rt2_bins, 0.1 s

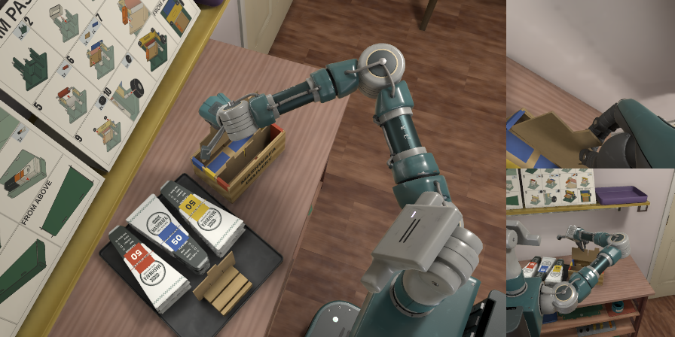R 620 -254 229, 1 -27 -96, 97 -22 7, 0, tips 15 39 124, 23 52 126, 6 53 125, -10 43 56, -22 41 51. Base. Camera 175 280 1317, 25 -38 -89, -87 -49 -4

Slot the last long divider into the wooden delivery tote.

0 128 128 125 128 128 128 255 128 128 128 128 128 128 128 128 128 128 128 128 128 128 128 128 128 128
